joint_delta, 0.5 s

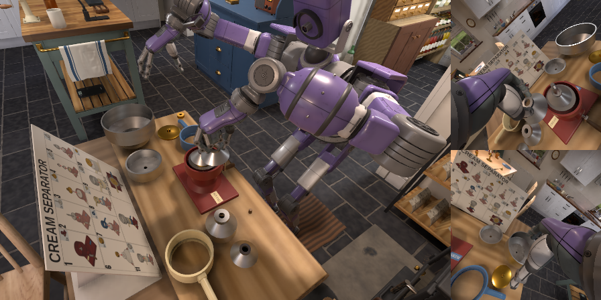R joints 136 56 -71 107 75 -96 52, 542 -234 299, 1 0 -100, 100 -9 1, 96, tips 15 -12 123, 21 106 124, 4 106 125, -13 107 122. L joints 139 46 -85 108 82 -74 43, 548 102 244, 0 0 -100, -93 38 0, 22, tips 15 -28 124, 24 -64 126, 6 -66 125, -10 -43 56. Torso joints 337. Base. Camera 788 495 667, -41 -60 -69, -84 54 4

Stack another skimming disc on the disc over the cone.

Rt500500500i500500500m500500500r500500500 L504392529449521494483485t501492498i499506498m500503499r500501500
